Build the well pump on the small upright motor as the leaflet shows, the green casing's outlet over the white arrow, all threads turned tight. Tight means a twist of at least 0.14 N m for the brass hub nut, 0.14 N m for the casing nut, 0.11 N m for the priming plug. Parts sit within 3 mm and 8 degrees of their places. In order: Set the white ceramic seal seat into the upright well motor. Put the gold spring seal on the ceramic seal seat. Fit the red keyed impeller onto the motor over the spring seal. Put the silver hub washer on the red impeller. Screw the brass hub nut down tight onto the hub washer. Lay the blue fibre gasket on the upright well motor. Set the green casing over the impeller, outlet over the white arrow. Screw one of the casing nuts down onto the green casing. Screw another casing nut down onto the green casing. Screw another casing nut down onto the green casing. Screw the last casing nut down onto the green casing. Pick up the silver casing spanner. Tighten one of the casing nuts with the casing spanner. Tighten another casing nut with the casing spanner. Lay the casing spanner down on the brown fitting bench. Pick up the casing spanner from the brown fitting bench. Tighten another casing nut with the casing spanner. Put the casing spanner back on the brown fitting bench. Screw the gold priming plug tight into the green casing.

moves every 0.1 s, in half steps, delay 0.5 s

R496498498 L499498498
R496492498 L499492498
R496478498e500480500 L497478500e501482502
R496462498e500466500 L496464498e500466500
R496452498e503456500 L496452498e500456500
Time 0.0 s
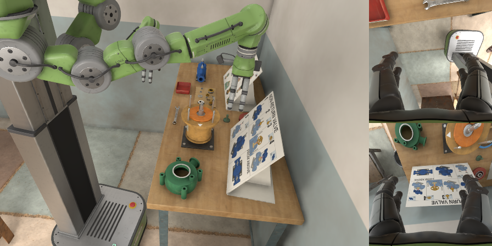C539 R552614436500600500525500597126t518426647i518574647m482574647r482426647e479567416 L464658553500600500476500403126t518574647i518426647m482426647r482574647e425618491

R495452497e503454500 L496450498e501454502
R496456498e500456500 L496456498e501458502
R496470498e500468500 L499470498e499466498
Re500484500 Le500482500
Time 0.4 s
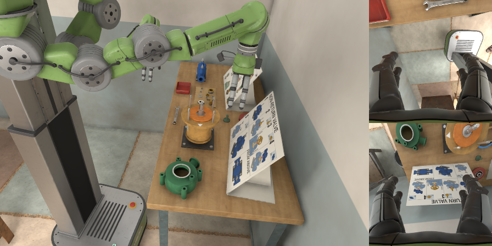C539 R552610436500600500525500597126t518426647i518574647m482574647r482426647e479563416 L465654553500600500476500403126t518574647i518426647m482426647r482574647e425614491

hold
hold
hold
hold
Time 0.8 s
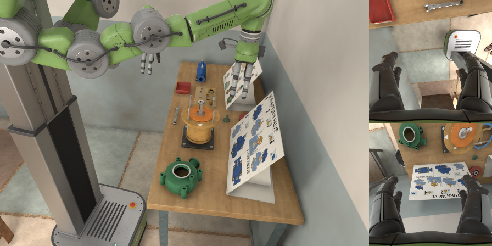C539 R552601436500600500525500597126t518426647i518574647m482574647r482426647e479554416 L464645553500600500476500403126t518574647i518426647m482426647r482574647e425605491

hold
L496498498
hold
hold
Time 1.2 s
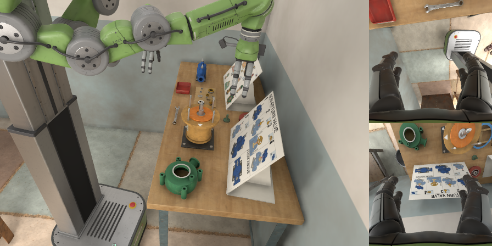C539 R552601436500600500525500597126t518426647i518574647m482574647r482426647e479553416 L465645553500600500476500403126t518574647i518426647m482426647r482574647e425604491

hold
hold
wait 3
R484504479500502500500 L515496514500504500500
R469512458500506500500 L536496529500508500500
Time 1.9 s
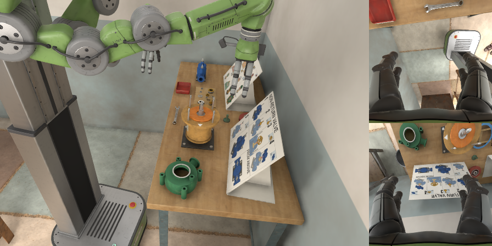C539 R552601436500600500525500597126t518426647i518574647m482574647r482426647e479553416 L464645553500600500476500403126t518574647i518426647m482426647r482574647e425604491

R453522440500510500500 L557494543502512499500
R444528424500514500500 L571494554502516499500
R436532412501518502500 L584494559502520499500
R433534408500520503500 L593492552502528499500
R431534406500524503500 L595488521502544496500
R433534405500526503500 L589486486502560496500
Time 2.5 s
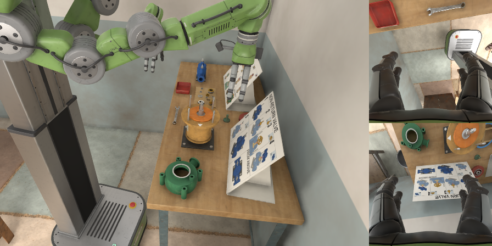C539 R547603428500600500529500596126t518426647i518574647m482574647r482426647e473560412 L472644559499600500470500404126t518574647i518426647m482426647r482574647e430604499

R431534403500526503500 L578486453503578497500
R431534403500526503500 L567486434502594496500
R431534403500528503500 L554488429500598497500
R431534406500528503500 L546488434500598497500
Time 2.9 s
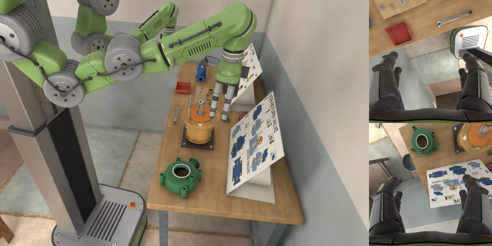C539 R533611409501600501543499590126t518426647i518574647m482574647r482426647e459572401 L492643569499600499450499414126t518574647i518426647m482426647r482574647e443601513

R433534408497526503500e452538473 L539488442499598498500
R434534406497526503500e458542473 L535488446500598500500
R435536408500524503500 L532488445500598500500
R435534408500522503500 L531490447500598500500
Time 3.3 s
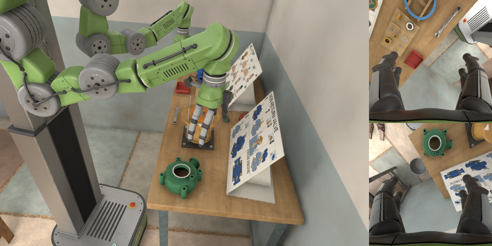C539 R520618389501600501560498580126t518426647i518574647m482574647r482426647e446581393 L507641557500600500407500463126t518574647i518426647m482426647r482574647e449598511

R439532412498518501500 L539488450499598498500
R444528421498514501500 L551486455499596498500
R456522440498510501500 L566486466500588500500
R466516461498506501500 L577488475500576500500
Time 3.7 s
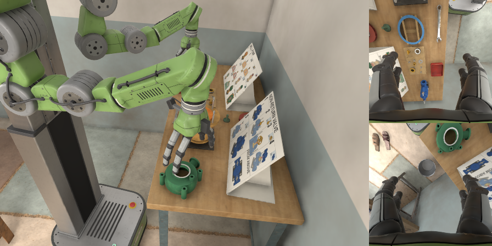C539 R506626369501600501574499567126t518426647i518574647m482574647r482426647e435590387 L516639545500600501407500536126t518574647i518426647m482426647r482574647e451594507

R480508483 L566490482499554498500
L546492489500534497500
L522494494500516497500
L503496497
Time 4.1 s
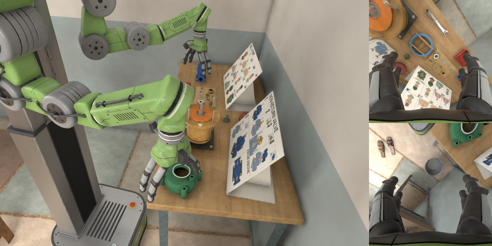C539 R494632352501600500581499559126t518426647i518574647m482574647r482426647e428594383 L527636535500600500454499589126t518574647i518426647m482426647r482574647e458589506

hold
hold
R499500498
hold
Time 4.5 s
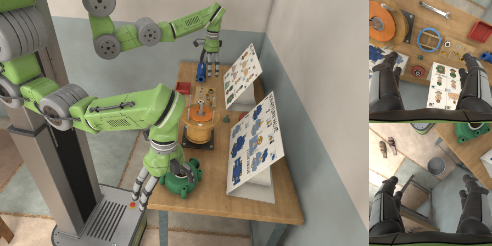C539 R492633350500600500582500558126t518426647i518574647m482574647r482426647e427595383 L539635533499600500482500598126t518574647i518426647m482426647r482574647e467585507

B500503500
B499511500
B498523500
B498534501
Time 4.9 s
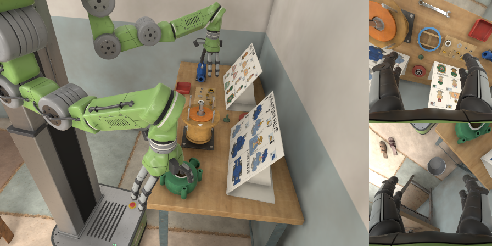C539 R492633350500600500582500558126t518426647i518574647m482574647r482426647e427595383 L538635532500600500482500598126t518574647i518426647m482426647r482574647e467586507

B497544501
B497550501
B496553501
B496553501
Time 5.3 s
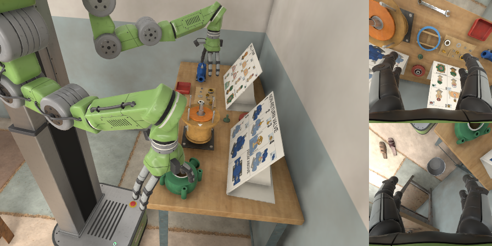C539 R493633353500600501582499558126t518426647i518574647m482574647r482426647e428595388 L539634535500600501481499598126t518574647i518426647m482426647r482574647e467586512

B497550500
B498544500
B498536500
B498526500
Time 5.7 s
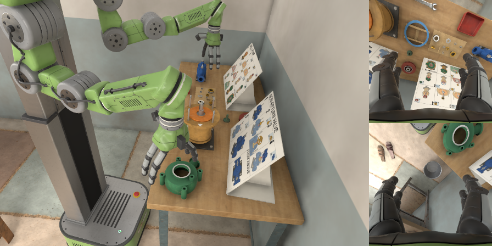C539 R497633376500600500581500558126t518426647i518574647m482574647r482426647e432595408 L543635559500600500481500598126t518574647i518426647m482426647r482574647e471586533

B499514500
hold
hold
hold
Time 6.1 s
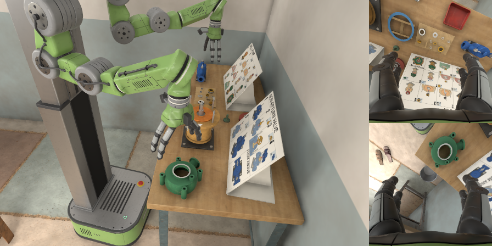C539 R501633395500600500581500558126t518426647i518574647m482574647r482426647e435595428 L546635579500600500481500598126t518574647i518426647m482426647r482574647e474586552

hold
hold
hold
hold
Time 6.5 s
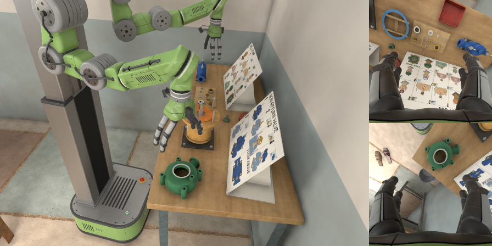C539 R501633398500600500581500558126t518426647i518574647m482574647r482426647e436595431 L547635581500600500481500598126t518574647i518426647m482426647r482574647e475586555

hold
hold
hold
L496504495t500494500i500506500m500506500r500494500
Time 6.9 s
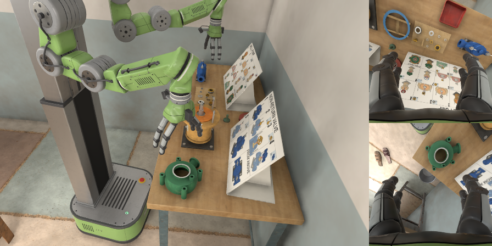C539 R501633398500600500581500558126t518426647i518574647m482574647r482426647e436595431 L547635581500600500481500598126t518574647i518426647m482426647r482574647e475586555

L496512495t500489500i500511500m500511500r500489500
Re502498499 L493518495t500489500i500512500m500512500r500488500e497522497
L492520494t500491500i500511500m500511500r500489500
L492524491t500494500i500511500m500511500r500489500
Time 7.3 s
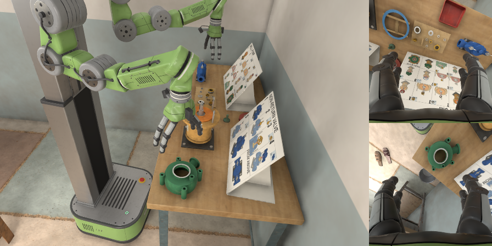C539 R501633398500600500581500558126t518426647i518574647m482574647r482426647e436595431 L547635581500600500481500598126t518574647i518426647m482426647r482574647e475586555

L494526490t500495500i500511500m500511500r500489500
L491532487t500495500i500511500m500511500r500489500
L492534485t500493500i500511498m500511498r500489498
L491538487t500492499i500511493m500511493r500489493
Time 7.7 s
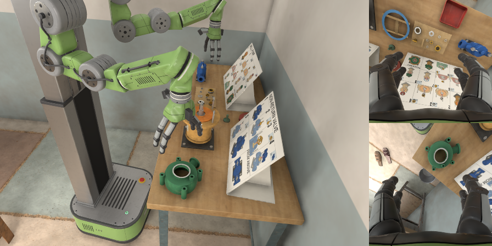C539 R501633398500600500581500558126t518426647i518574647m482574647r482426647e436595431 L546639580500600500481500598105t518561647i518439647m482439647r482561647e474589555

L490540485t500491500i500512488m500512488r500488488
L490542485t500491497i500512486m500512486r500488486
L490542485t500491494i500511490m500511490r500489490
L490542485500502500500t500491490i500504495m500504495r500496495
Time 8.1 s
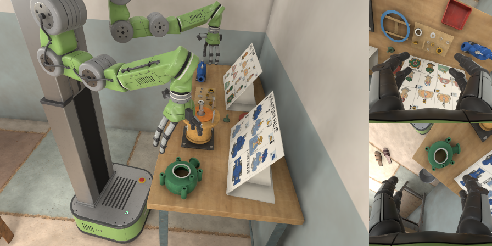C539 R501633398500600500581500558126t518426647i518574647m482574647r482426647e436595431 L545646578500600500481500598084t518554647i518453646m482453646r482547646e472594553

L490542485t500490488i500503499m500503499r500497499
L491542484t500489490i500503500m500503500r500497500
L491542484t500491494
L490542485t500498502i500508497m500508497r500492497
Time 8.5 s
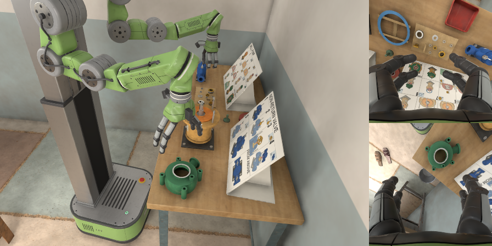C539 R501633398500600500581500558126t518426647i518574647m482574647r482426647e436595431 L543655575500600500481500598056t518542644i518469632m482469632r482531632e470599551

L490542485t500506504i500501500m500501500r500499500
L490542485t500501499
L490542485i500497501m500497501r500503501
L490542485t500496497
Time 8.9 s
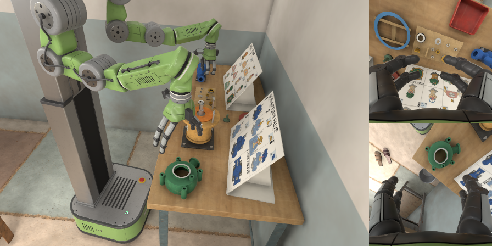C539 R501633398500600500581500558126t518426647i518574647m482574647r482426647e436595431 L542665571500600500482500598039t518529631i518473631m482473631r482527631e467604550

L490542485
L491542487500502500500t500498499
L491542487t500498500
L491540487
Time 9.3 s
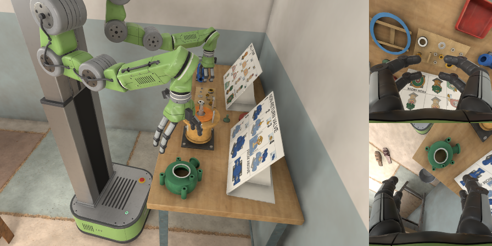C539 R501633398500600500581500558126t518426647i518574647m482574647r482426647e436595431 L540674568500600500482500598039t518530632i518475630m482475630r482525630e465609548

L490540485
L491536487
L492532488
L495528491
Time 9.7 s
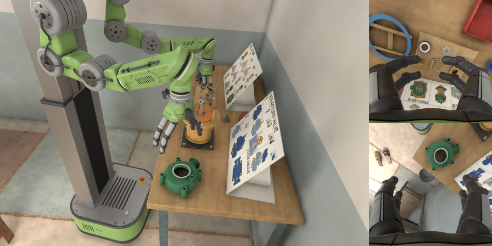C539 R501633398500600500581500558126t518426647i518574647m482574647r482426647e436595431 L538684565499600500483500598037t518527630i518474630m482474630r482526630e464613547

L493526492
L495522494
L496518495
L497516497
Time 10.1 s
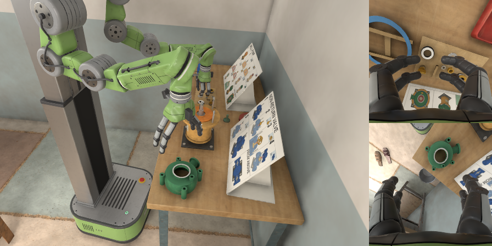C539 R501633398500600500581500558126t518426647i518574647m482574647r482426647e436595431 L537692562499600500483500598036t518526631i518474630m482474630r482526630e463616546

L497512500
L497506500
hold
hold
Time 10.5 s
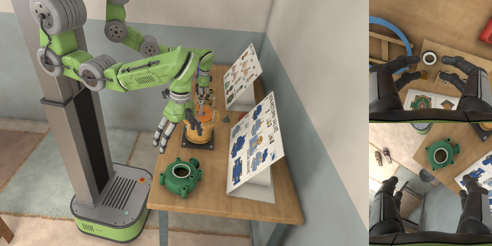C539 R501633398500600500581500558126t518426647i518574647m482574647r482426647e436595431 L536698561499600500483500599036t518526631i518474630m482474630r482526630e463618546

hold
hold
hold
L497498503
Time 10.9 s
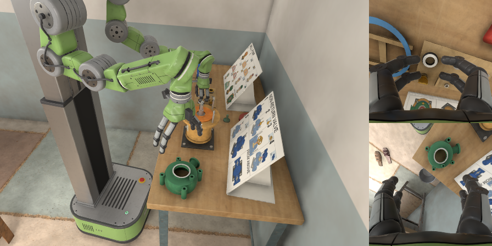C539 R501633398500600500581500558126t518426647i518574647m482574647r482426647e436595431 L536700560500600500483500598036t518526631i518474630m482474630r482526630e463618546

hold
L497498500
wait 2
L500516500e507492502
L502534499500500497500
L502536499
L500526500t500498500i500503500m500503500r500497500
L498512501t500495500i500505500m500505500r500495500
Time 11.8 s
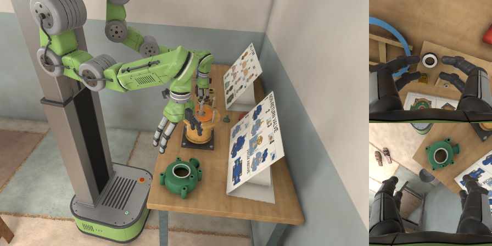C539 R501633398500600500581500558126t518426647i518574647m482574647r482426647e436595431 L536700561500600500483500598036t518526631i518474630m482474630r482526630e462618546

hold
Li500505500m500505500r500495500
Lt500498500i500505500m500505500r500495500
Lt500498500i500505500m500505500r500495500
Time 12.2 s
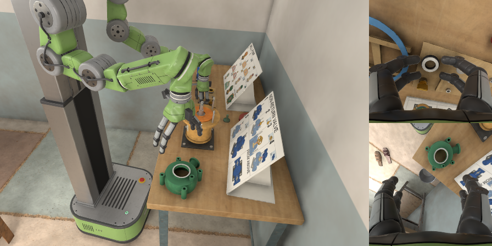C539 R501633398500600500581500558126t518426647i518574647m482574647r482426647e436595431 L536706560500600500483500599036t518526631i518474630m482474630r482526630e464619546

Lt500497500i500505500m500505500r500495500
Lt500496500i500499500m500499500r500501500
Lt500499498i500503498m500503498r500497498
Lt500497497i500507496m500506496r500493496
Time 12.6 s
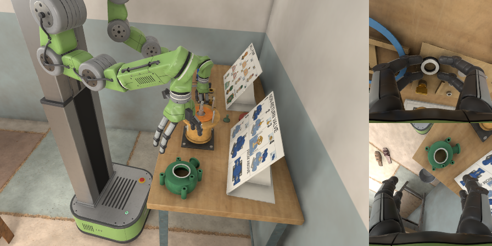C539 R501633398500600500581500558126t518426647i518574647m482574647r482426647e436595431 L536707561501600500483500598026t518521631i518479630m482479630r482521630e464619546

L499500498t500496497i500510496m500510496r500491496
Lm500509496
hold
Li500509496
hold
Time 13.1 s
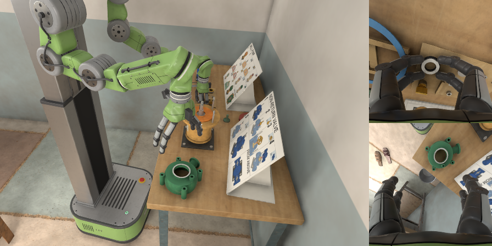C539 R501633398500600500581500558126t518426647i518574647m482574647r482426647e436595431 L536707561501600500483500598023t518520630i518481631m482482630r482519630e464619546

hold
L498498501
L498496501
L498494501
L497492500
L499490498
L500484500
L499470496
L498458489
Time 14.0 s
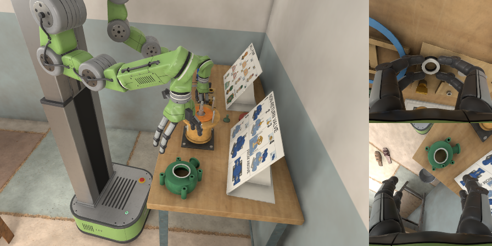C539 R501633398500600500581500558126t518426647i518574647m482574647r482426647e436595431 L536707561501600500483500598023t518520631i518481631m482482630r482519631e464619546

L502442472498504501500
L505426454
L506416437500506500500
L505412427500508500500
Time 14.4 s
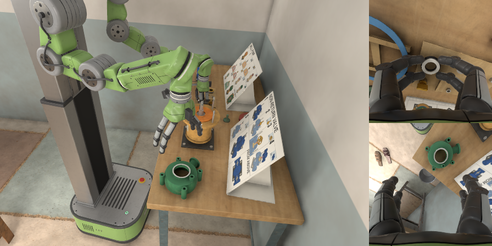C539 R501633398500600500581500558126t518426647i518574647m482574647r482426647e436595431 L536703560501600500483500598023t519520631i518481631m482482630r482519631e463618546

L501412422500510503500
L500410421500510503500
L495412422498510501500
L493412422498510501500
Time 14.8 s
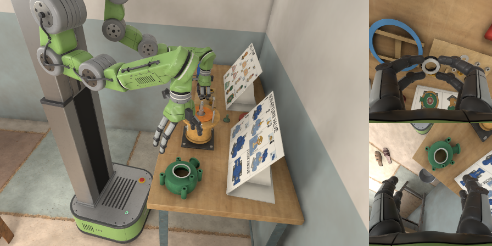C539 R501633398500600500581500558126t518426647i518574647m482574647r482426647e436595431 L538688551501600500486500599023t519520631i518481631m482483630r482519631e460615543

L488412423498510501500
L485412422498510501500
L481420418500510503500
L476432412500510503500
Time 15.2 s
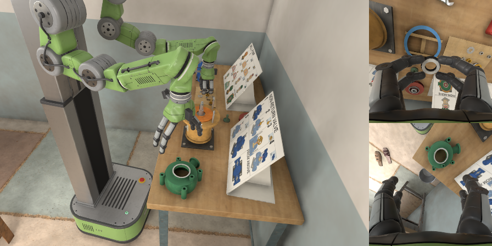C539 R501633398500600500581500558126t518426647i518574647m482574647r482426647e436595431 L538668534501600501493500600023t519520631i518481631m482483630r482519631e460609539

L471468403498510501500
L466504397498510501500
L470520399498508501500e502506469
L478520408498506501500
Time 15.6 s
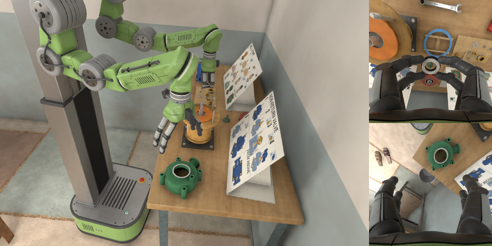C539 R501633398500600500581500558126t518426647i518574647m482574647r482426647e436595431 L535650517501600500500500600023t519520631i518481631m482483630r482519631e460602534

L485516428
L492512451499502498500
L495506476
hold
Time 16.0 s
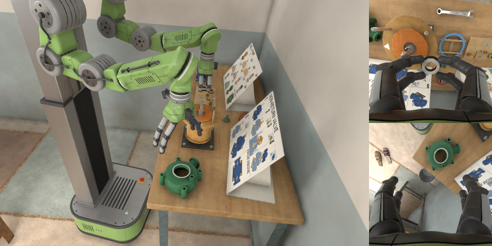C539 R501633398500600500581500558126t518426647i518574647m482574647r482426647e436595431 L529648495500600501507499600023t519520631i518481631m482483630r482519631e460601527

hold
hold
hold
hold
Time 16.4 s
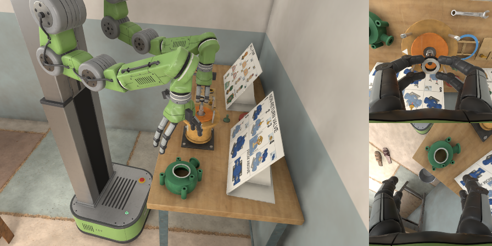C539 R501633398500600500581500558126t518426647i518574647m482574647r482426647e436595431 L527651483500600501509499600023t519520631i518481631m482483630r482519631e462602523

hold
L500500503i500510495m500507497
hold
hold
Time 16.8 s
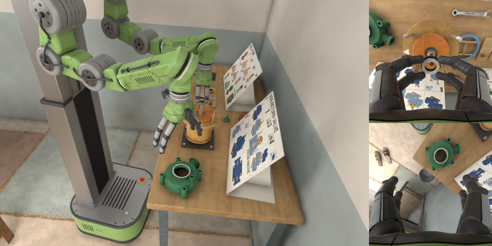C539 R501633398500600500581500558126t518426647i518574647m482574647r482426647e436595431 L527651483501600500509500600023t519520631i518481631m482483630r482519631e462602523

L498498501
hold
L500502503
L503510503498500501500
L504516502
L503518503
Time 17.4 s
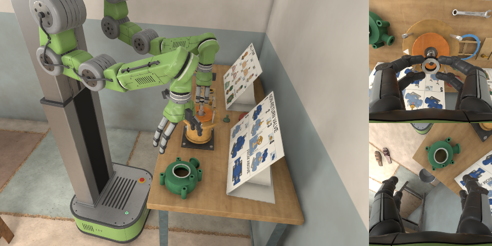C539 R501633398500600500581500558126t518426647i518574647m482574647r482426647e436595431 L527651483501600500509500600023t519520631i518481631m482483630r482519631e462602523

L500520503
L497526503
L496532501
L498536501
L498538501
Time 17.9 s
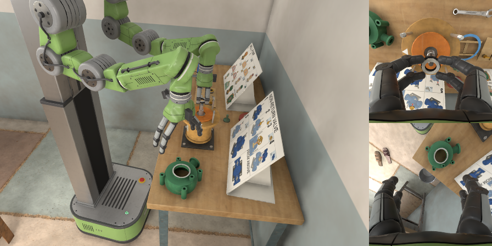C539 R501633398500600500581500558126t518426647i518574647m482574647r482426647e436595431 L528654483500600500509500600023t519520631i518481631m482483630r482519631e463603523

L498540501
L498536501
L498528501
L497520503
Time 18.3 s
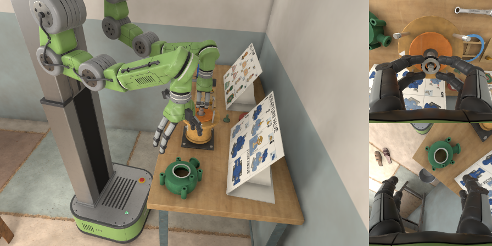C539 R501633398500600500581500558126t518426647i518574647m482574647r482426647e436595431 L528660483500600500509500600023t519520631i518481631m482483630r482519631e462607523

hold
hold
L498498501
hold
